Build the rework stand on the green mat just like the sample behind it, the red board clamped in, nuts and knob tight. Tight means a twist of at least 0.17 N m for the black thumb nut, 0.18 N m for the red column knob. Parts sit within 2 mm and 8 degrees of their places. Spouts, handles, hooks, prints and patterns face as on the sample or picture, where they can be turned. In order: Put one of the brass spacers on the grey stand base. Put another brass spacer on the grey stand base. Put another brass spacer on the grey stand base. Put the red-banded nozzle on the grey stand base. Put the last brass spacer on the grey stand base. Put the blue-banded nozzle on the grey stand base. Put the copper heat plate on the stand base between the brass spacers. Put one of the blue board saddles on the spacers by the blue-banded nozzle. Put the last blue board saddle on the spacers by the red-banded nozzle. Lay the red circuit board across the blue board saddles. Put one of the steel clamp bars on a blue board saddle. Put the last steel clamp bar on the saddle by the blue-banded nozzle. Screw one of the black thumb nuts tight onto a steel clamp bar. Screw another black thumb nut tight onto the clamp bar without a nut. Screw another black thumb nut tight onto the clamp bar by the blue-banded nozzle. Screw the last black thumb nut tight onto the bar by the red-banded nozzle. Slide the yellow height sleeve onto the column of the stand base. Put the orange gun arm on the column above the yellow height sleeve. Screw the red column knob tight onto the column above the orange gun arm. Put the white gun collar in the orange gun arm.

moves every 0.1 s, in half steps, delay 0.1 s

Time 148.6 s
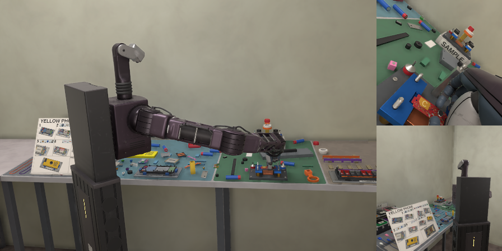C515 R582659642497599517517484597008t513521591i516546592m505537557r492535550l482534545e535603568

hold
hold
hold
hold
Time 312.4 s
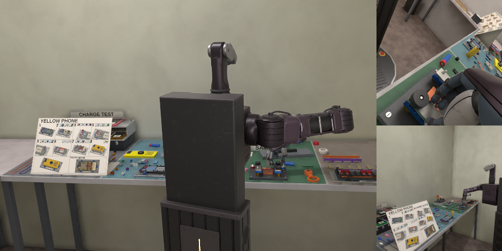C515 R589654639500600500400500500019t513523604i520555605m505555605r492534555l482533550e633593582

R485498443i500501500e519490458
R498500438e521492449
R509500443e520494448
R515498465t507509500e512496468
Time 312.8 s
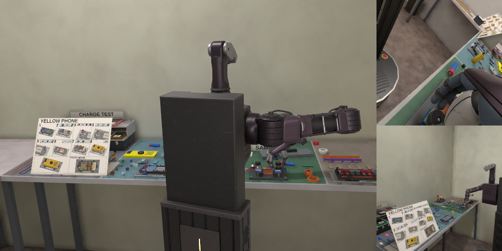C515 R589654627500600501400500500022t511521604i520556605m505555605r492534555l482533550e637591572

R521500502t502503500
R519500535t500501500
R511500558t499499500
R501500568
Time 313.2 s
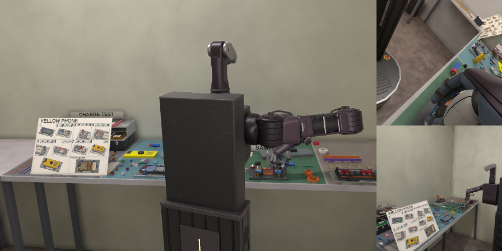C515 R592654632500600500400500500024t513524604i520557606m507563607r492534555l482533550e636592575

R489502558m498491498
R481502532i499492499
R475498495m500499500
R476498465i500499500m501501500
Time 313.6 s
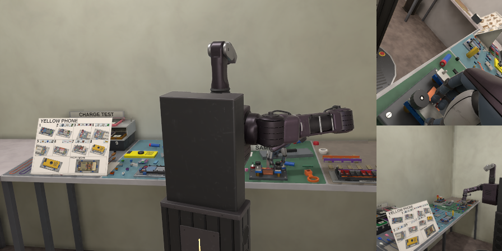C515 R589654639500600500400500500019t513523604i520555605m505555605r492534555l482533550e633593581

R485498443e519488458
R498498438i500501500
R509500443t508504500
R515500465t508509499
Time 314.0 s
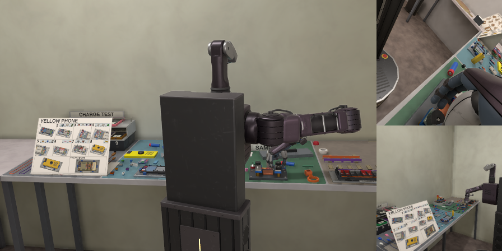C515 R589654628500600501400500500022t511520605i520555605m506556605r492534555l482533550e637591572

R521500502t502503500
R519500535
R510500556
R501498565m499496499
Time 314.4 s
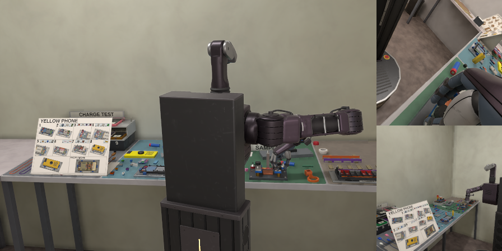C515 R592654632500600500400500500024t513523605i520557606m507563607r492534555l482533550e636592575

R489500558502502499500m498491498
R487502541i498492499e486496532
R490500517m500499500
Ri500499500
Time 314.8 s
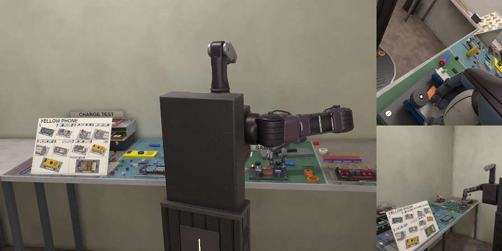C515 R591654641500600500400500501019t513523605i520555605m505555605r492534555l482533550e632592583

Rm500501500
hold
R493500493
R484500480
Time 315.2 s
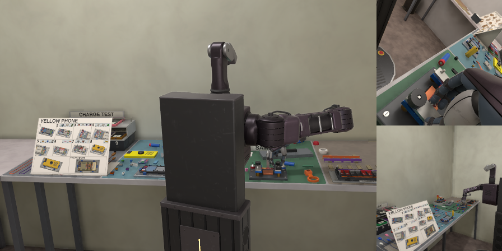C515 R590654640500600500400500501019t513523605i520555605m505556605r492534555l482533550e633592582

R480500460
R486500444
R498498438
R508498441
